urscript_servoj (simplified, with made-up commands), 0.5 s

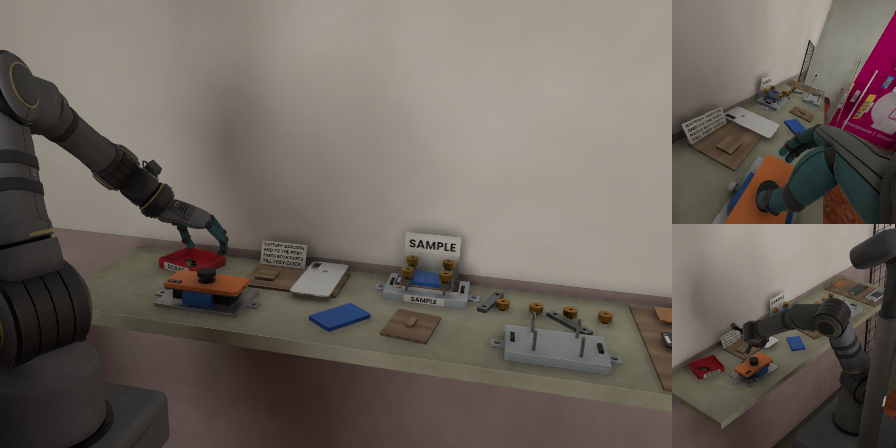R joints -63 20 -52 113 -40 48 142, 502 -7 110, 47 -3 -88, -4 -100 2, 50, tips 13 8 105, 17 70 105, 4 70 105. Torso joints 538. Base. Camera -526 -501 512, 93 23 -30, 24 -97 2
servoj([-1.1064, 0.3503, -0.9126, 1.9791, -0.6915, 0.8393, 2.4723])
rq_move(98)
set_thumb([0.013, 0.008, 0.105])
set_index([0.017, 0.070, 0.105])
set_middle([0.004, 0.070, 0.105])
set_torso([0.538])
set_base([0.000, 0.000, 0.0000])

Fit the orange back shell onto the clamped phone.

servoj([-1.1261, 0.2912, -0.9255, 1.9464, -0.7046, 0.9116, 2.4335])
rq_move(97)
set_thumb([0.013, 0.007, 0.105])
set_middle([0.004, 0.071, 0.106])
